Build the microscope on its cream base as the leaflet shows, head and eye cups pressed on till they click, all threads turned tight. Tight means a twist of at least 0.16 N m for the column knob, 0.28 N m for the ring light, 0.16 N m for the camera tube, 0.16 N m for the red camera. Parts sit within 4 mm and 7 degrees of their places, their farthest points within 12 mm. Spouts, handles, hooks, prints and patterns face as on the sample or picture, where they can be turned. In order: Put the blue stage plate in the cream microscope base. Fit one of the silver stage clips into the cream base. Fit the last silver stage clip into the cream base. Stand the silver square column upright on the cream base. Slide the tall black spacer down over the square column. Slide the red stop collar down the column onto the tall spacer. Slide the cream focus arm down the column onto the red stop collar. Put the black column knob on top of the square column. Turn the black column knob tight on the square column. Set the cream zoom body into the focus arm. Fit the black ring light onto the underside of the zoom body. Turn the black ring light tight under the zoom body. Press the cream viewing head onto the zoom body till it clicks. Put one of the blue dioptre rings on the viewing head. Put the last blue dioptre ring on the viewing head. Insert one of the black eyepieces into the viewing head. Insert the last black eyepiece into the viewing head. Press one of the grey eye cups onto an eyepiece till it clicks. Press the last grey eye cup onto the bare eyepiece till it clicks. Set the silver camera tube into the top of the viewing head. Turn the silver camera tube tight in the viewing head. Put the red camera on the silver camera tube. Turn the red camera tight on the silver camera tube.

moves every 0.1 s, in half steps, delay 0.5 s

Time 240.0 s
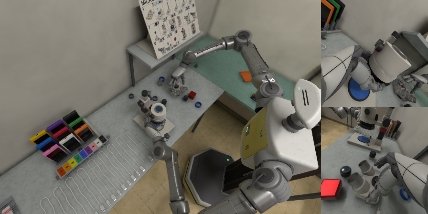C556 R546737451513596477417498444104t509490633i525612635m507613636r489543571e638653478 L506722373534525591594500465077t511497634i526405636m507403635r489456563e543719236

L508498497503464500500t501471498
L508498497503464500500t501471498
L508498497503462500500t501471498
L507498499504462502500t501471498
L507498499504462502500t501471498e551550569
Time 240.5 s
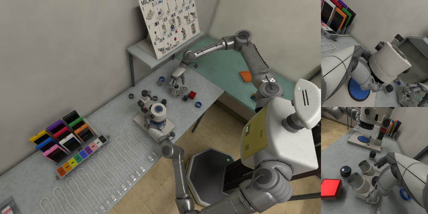C556 R546737451513596477417498444104t509490633i525612635m507613636r489543571e638653478 L506722373515525596599500485077t511497634i526405636m507403635r489454560e551731239

L507498499503464500500t501471498m500513499
L507500499503464500500t501471498
L507500499503464500500t501471498
L506498501501462502500t501472499i499512500m500512499e528516569
L506498501501466502500t500486500i500506500m500506499e514506557
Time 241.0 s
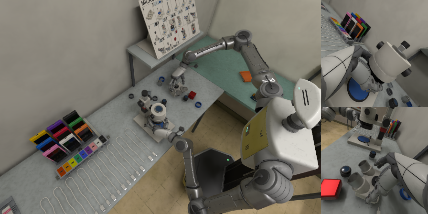C556 R546737451513596477417498444104t509490633i525612635m507613636r489543571e638653478 L507722373481523595598500520077t511497634i525405636m506403635r488453560e566750254

L506498501503472500500t500499500i500499500m500499500
L503498500501488502500t500501500
L500498497498508501500i500499500m500499500
L496498495498524501500t500500501i500499500m500499500e472490454
L495498494500532500500t500501500i500498500m500498500
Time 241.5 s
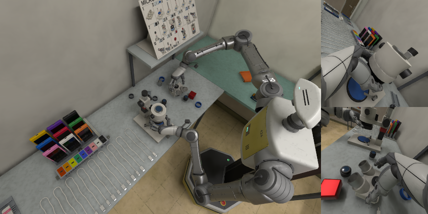C556 R546737451513596477417498444104t509490633i525612635m507613636r489543571e638653478 L507722373450522584586499552077t511497634i525405636m506404635r488453560e578758273

L495498494500536500500t499504500i500494500m500494500r500501501
L495498494498538501500t499506499i500493500m500494500r500502505e455470426
L496496495497540500500t499503500i500494500r501503507
L495498496497538500500t500499500r501502507
L495498496498538501500t500498500r500501506
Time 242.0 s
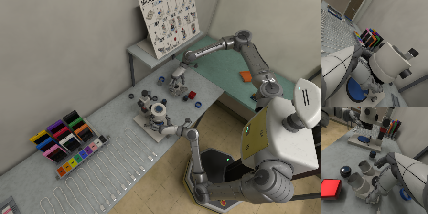C556 R546737451513596477417498444104t509490633i525612635m507613636r489543571e638653478 L507722373452521585587499549081t510500634i526403636m506402635r488453560e578758275

L495496496498538501500r500500504
L496496495497538500500e441432437
L495498496497538500500
L495498496497538500500
L495498496497538500500t500499500i500499500
